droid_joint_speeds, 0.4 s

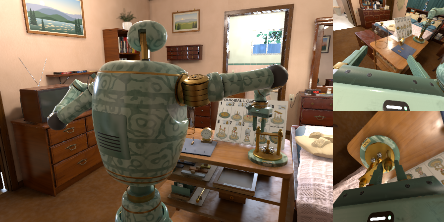R joints 111 48 -122 81 -101 83 -162, 548 -356 161, 0 0 -100, 25 97 0, 32. L joints -38 35 78 123 -79 90 -85, 277 454 331, 77 -59 -26, -63 -77 -11, 110. Torso joints 322. Base. Camera -656 -623 537, 79 57 -23, 58 -82 -2

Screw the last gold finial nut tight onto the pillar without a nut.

[-0.01, 0.00, 0.02, 0.00, -0.01, 0.01, 0.26, 0.71, 0.00, 0.00, 0.00, 0.00, 0.00, 0.00, 0.00, 0.00, 0.000, 0.000, 0.000, 0.000]
